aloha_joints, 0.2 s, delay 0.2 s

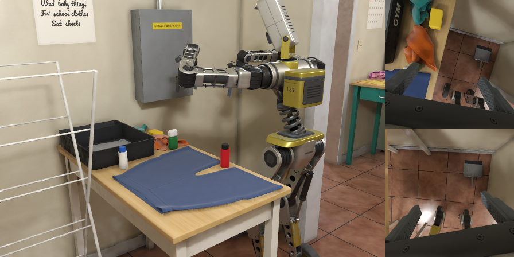R joints 99 14 -86 109 85 -89 75, 382 31 243, 25 9 -97, 34 -94 0, 110. L joints 98 72 -76 113 89 -98 46, 423 330 294, 26 2 -96, 8 -100 0, 110. Torso joints 449. Base. Camera -1180 1370 631, 80 -53 -28, -56 -83 -1
[1.702, 1.256, -1.333, 1.980, 1.561, -1.704, 0.800, 1.00, 1.721, 0.244, -1.508, 1.897, 1.488, -1.551, 1.308, 1.00, 0.449, 0.000, 0.000, 0.000]

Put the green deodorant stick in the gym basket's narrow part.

[1.705, 1.260, -1.331, 1.987, 1.564, -1.706, 0.803, 1.00, 1.723, 0.244, -1.507, 1.903, 1.490, -1.553, 1.314, 1.00, 0.448, 0.087, 0.000, 0.003]
